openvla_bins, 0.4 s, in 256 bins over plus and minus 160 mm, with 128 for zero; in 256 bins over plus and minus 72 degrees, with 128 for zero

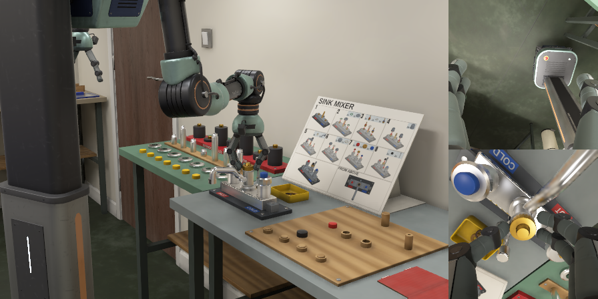R 67 43 1584, 0 97 24, -97 -5 23, 32, tips 0 -25 146, 12 24 147, -12 24 147. L -474 -245 1865, 0 97 24, 87 12 -48, 126, tips 0 75 145, 12 -74 147, -12 -74 147. Base. Camera 531, 0 -97 -24

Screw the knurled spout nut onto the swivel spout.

128 128 128 128 132 129 48 128 129 128 128 123 128 128 123 128 128 128 128 128 128 128 255 128 128 128 128 128 128 128 128 128 128 128 128
